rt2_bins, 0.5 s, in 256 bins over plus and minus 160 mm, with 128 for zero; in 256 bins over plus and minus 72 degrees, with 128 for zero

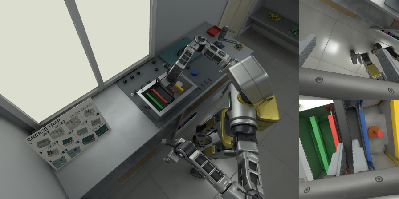R 474 -136 245, 24 -19 -95, -62 -78 0, 13. L 382 291 263, 24 -19 -95, -43 -90 7, 110. Base. Camera 458 564 1219, 9 -50 -86, -98 -19 1

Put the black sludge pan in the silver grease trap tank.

0 128 128 59 128 128 128 239 128 128 128 128 128 128 0 128 128 128
